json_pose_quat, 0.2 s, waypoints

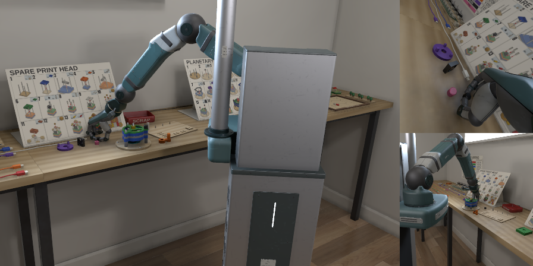R 260 627 -4, 0 0 -100, 33 95 0, 3, tips 18 33 106, 18 58 108, 7 45 63. Base. Camera -1191 221 558, 94 1 -33, 2 -100 4
{"arm": {"position": [0.260, 0.627, -0.004], "rotation": [0.000, 0.165, 0.986, -0.001], "gripper": 0.003, "thumb": [0.018, 0.033, 0.106], "index": [0.018, 0.058, 0.108], "middle": [0.007, 0.045, 0.063]}, "base": [0.000, 0.000, 0.000]}

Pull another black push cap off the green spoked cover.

{"arm": {"position": [0.260, 0.627, -0.005], "rotation": [-0.001, 0.163, 0.987, 0.001], "gripper": 0.002, "middle": [0.007, 0.045, 0.064]}}
